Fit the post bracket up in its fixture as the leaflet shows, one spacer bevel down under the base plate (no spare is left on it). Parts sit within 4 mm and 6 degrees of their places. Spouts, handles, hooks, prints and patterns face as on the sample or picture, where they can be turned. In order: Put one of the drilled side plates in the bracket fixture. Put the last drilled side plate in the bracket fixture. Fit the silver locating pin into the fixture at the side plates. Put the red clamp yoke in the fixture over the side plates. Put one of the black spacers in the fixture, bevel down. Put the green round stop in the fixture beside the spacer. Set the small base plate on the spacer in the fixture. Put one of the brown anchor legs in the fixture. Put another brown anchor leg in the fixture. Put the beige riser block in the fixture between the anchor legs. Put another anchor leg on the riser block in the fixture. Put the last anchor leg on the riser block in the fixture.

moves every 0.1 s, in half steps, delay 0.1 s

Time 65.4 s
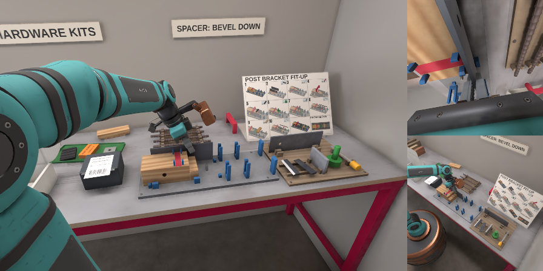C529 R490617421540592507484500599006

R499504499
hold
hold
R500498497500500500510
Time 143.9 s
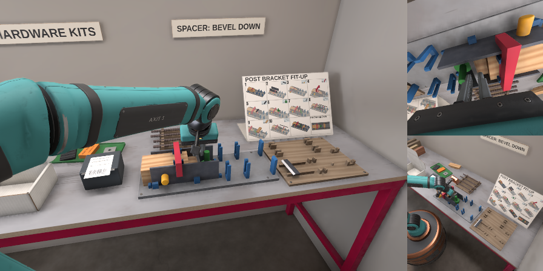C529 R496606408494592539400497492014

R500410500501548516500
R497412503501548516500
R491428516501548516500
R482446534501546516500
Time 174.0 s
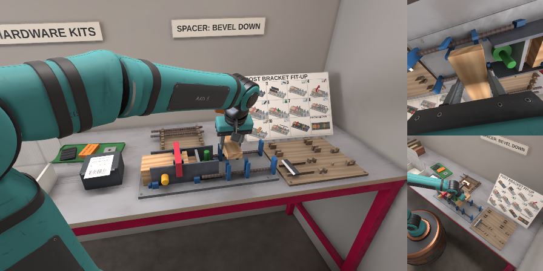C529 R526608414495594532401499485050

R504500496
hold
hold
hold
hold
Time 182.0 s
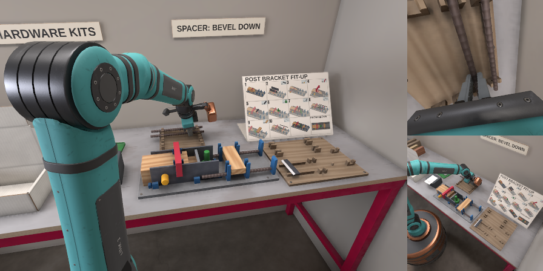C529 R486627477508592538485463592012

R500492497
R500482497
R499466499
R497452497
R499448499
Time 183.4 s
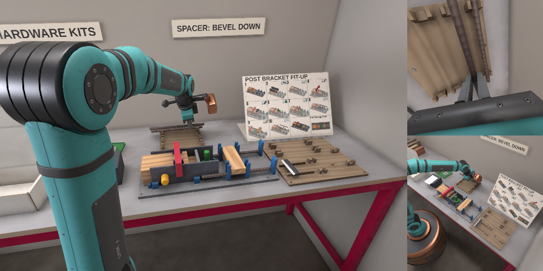C529 R487617476508592538485463592012

R575464433
R591458422
R598460415
R601464412500500500500
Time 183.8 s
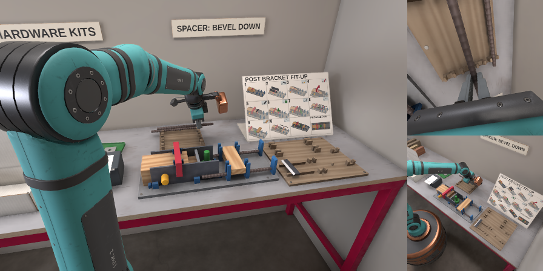C529 R502611463507592538485463592012

R601472409
R603478408
R603484408
R604488410
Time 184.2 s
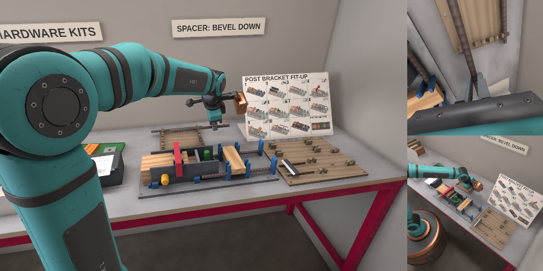C529 R516608450507592538485463592012

R604492410
R598498415
R587502423
R567506440499500499500
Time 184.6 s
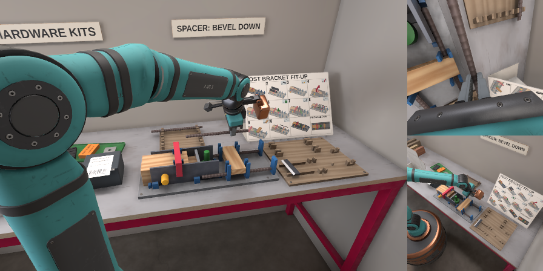C529 R532608437507592539485463592012

R548506457
R527504476
R511500488500500500500
R502498496
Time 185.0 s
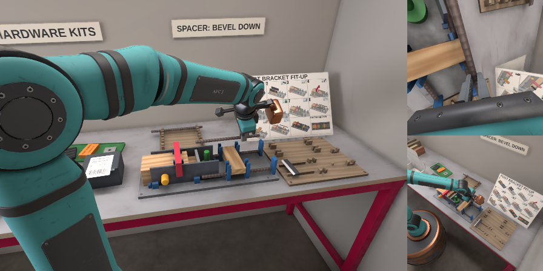C529 R539609432508592538485463592012

hold
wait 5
R497510500
R497522500
R497532500
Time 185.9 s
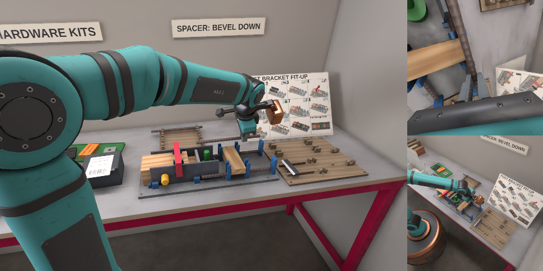C529 R538611432508592538485463592012

R499534499
R500532497
R503528497
R503518497
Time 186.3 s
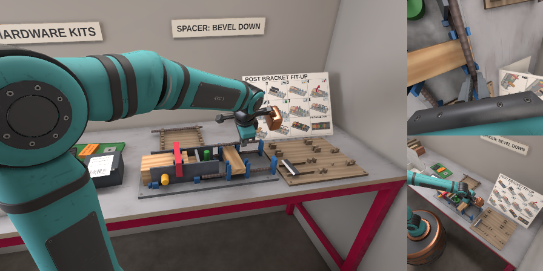C529 R539616432508592538485463592012

hold
hold
R499498499
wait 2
R499498499500498500510
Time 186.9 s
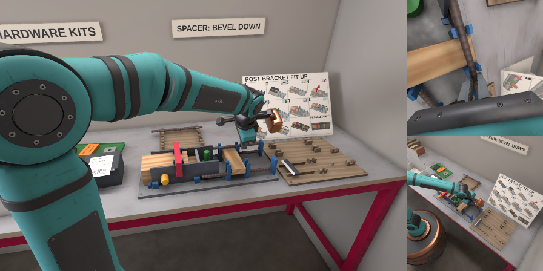C529 R539618432508592538485463592012

R499498499500498500506
hold
R499498499500500500500
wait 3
R498480491
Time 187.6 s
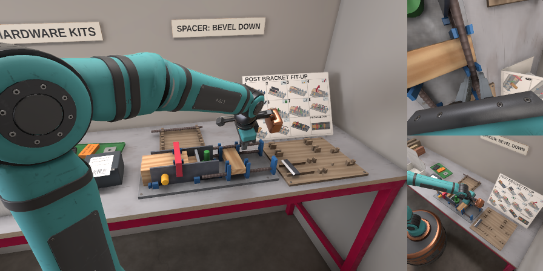C529 R539618432507592538484463592018

R495462486
R492442485
R489438494
R473450518
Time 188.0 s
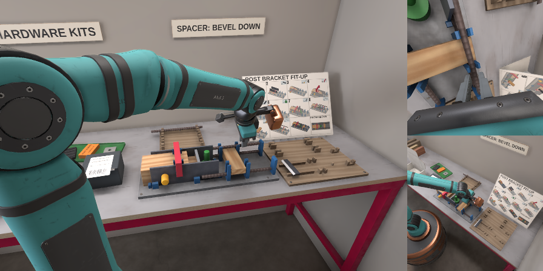C529 R538610430507592538484463592018

R454470541
R428486567
R410494586500500500524
R400496595
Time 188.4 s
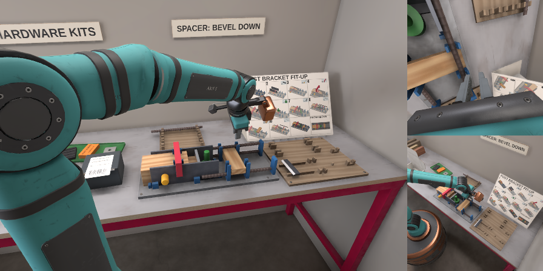C529 R529607439508592538484464592024

R395498599
R395502599
R395504602
R397510600
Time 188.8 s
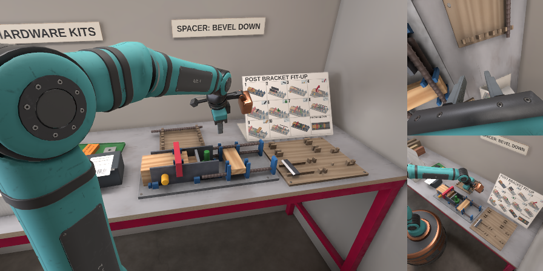C529 R512608455508592538484464592042

R395516599
R397524598
R398530596
R406536590
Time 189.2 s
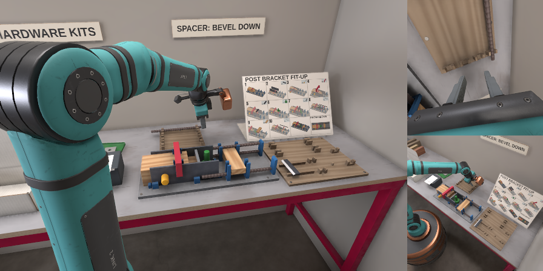C529 R496611471508592537484464592042

R415534582
R433528563
R452520543
R473508524
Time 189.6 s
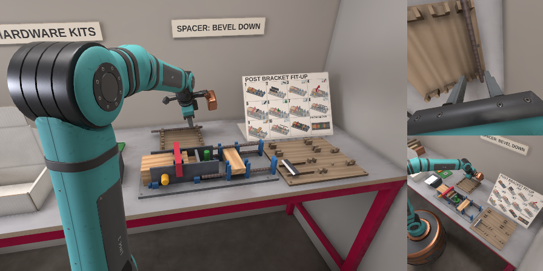C529 R484617483508592538484464592042

hold
R497498503500500500500
R499498499
hold
